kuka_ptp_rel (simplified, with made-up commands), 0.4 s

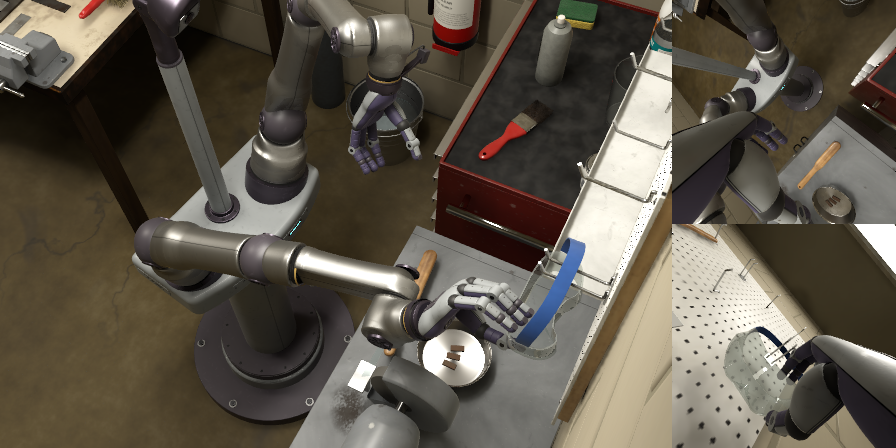R joints -18 57 29 -16 -35 -23, 816 -126 1396, 99 3 15, -16 22 96, 47, tips 16 19 137, 25 81 138, 5 83 138, -15 86 134. L joints -37 10 72 -3 94 -147, 415 130 1217, 66 -28 -69, 75 18 64, 91, tips 16 2 137, 27 -105 138, 5 -106 138, -17 -105 134. Camera 967 -615 2432, -38 39 -84, 79 62 -7

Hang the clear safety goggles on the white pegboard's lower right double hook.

R: PTP_REL {A1 0.05, A2 -1.28, A3 3.24, A4 0.65, A5 -1.91, A6 -0.80}
R: GRIP(90.1)
R: SET_thumb({thumb_x 0.1, thumb_y -19.6, thumb_z 0.1})
R: SET_index({index_x 2.0, index_y 22.0, index_z 0.1})
R: SET_middle({middle_x 0.0, middle_y 20.6, middle_z 0.0})
R: SET_ring({ring_x -1.7, ring_y 19.0, ring_z -0.4})
L: GRIP(91.4)
